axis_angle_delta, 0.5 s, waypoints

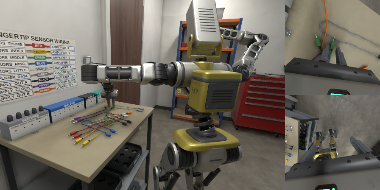R 290 -180 352, 0 0 -100, 0 -100 0, 110. L 404 442 34, 29 -10 -95, -31 -95 0, 22. Base. Camera -596 425 388, 94 -20 -27, -20 -98 4

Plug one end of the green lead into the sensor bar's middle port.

right rotation: -0.14 -0.99 0.00 0.2
left position: 0.6 -0.1 -1.7; rotation: 0.40 -0.46 0.79 0.2
base: 0.0 0.0 0.0
